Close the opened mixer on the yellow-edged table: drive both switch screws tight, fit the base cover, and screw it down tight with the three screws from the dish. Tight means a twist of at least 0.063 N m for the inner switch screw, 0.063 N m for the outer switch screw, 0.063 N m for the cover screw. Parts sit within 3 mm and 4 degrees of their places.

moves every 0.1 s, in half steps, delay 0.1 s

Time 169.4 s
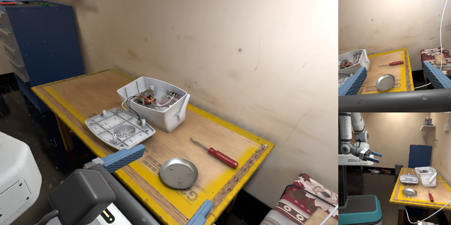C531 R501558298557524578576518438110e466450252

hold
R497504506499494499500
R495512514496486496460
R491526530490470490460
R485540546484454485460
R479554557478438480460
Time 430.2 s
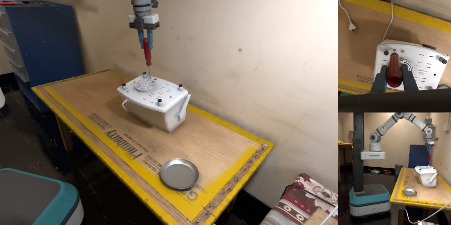C531 R476557465509599511596494472025e404452411

R501500501490384488500
R501500501490384488500
R501500501491384486500
R500500500491384486500
R499500501491384486500
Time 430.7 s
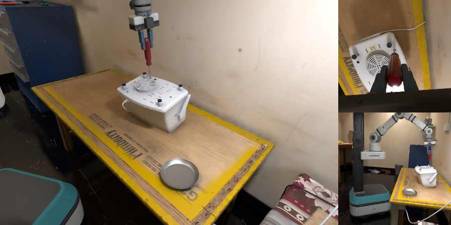C531 R476557465509599511570486570025e405452411

R500500503491384486500
R500500503490384488500
R500500503491384489500
R500500503492384488500
R499500501492384488500
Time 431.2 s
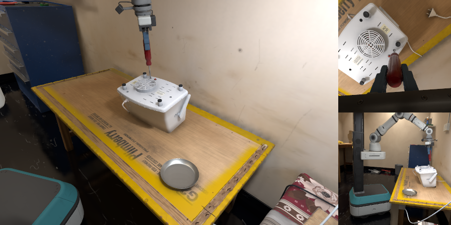C531 R476557465509599510471493595025e404452411

R499500501492384488500
R500500503492384488500
R500500503492384488500
R499500501492384488500
R499500501491382489500
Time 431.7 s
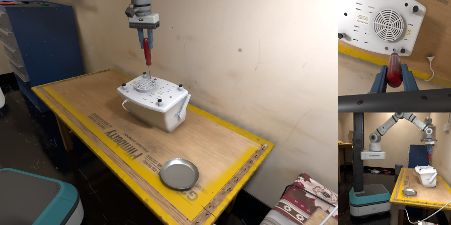C531 R476557465509599510402506521025e404452411

R500500500491382489500
R500500500491384489500
R499500499492384488500
R500500500491384486500
R500500500490384488500
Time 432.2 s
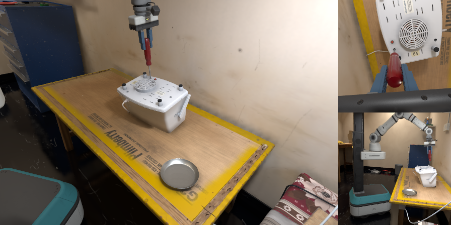C531 R476557465508599511437514424025e404452411

R500500500490384488500
R500500500491390489500
R500500500493414490500
R501502501495442493500
R501506501500472497500
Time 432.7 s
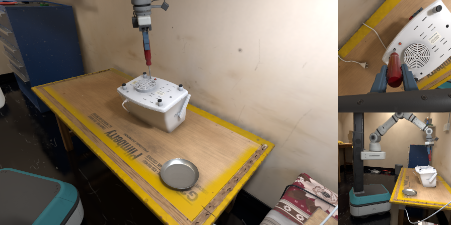C531 R476557465508599510524508403025e404452411

R501510501501490499500
hold
hold
hold
R501510501506550505500
